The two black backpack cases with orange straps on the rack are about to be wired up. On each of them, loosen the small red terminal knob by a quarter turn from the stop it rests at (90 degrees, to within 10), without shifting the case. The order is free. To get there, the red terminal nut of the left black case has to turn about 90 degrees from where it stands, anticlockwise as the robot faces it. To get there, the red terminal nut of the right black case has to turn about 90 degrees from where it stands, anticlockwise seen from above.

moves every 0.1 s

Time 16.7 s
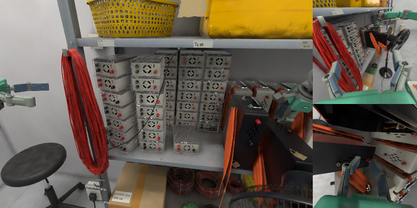C525 R619574375503588548529453584026e653539272 L423538344592517535536495407116e376489249

R486490477509523514500
R485489477508523515500
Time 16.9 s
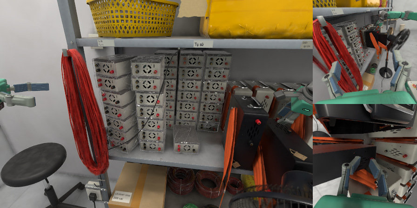C525 R616573370503584553547452574026e655542268 L423538344592517535536495407116e376489249

R485490478507522516500
R485490478507521517500
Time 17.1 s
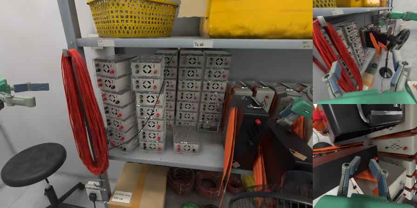C525 R613571366502582558563454563026e656545265 L423538345592517535536495407116e376489249

R484491479507521519500
R484492480506520520500
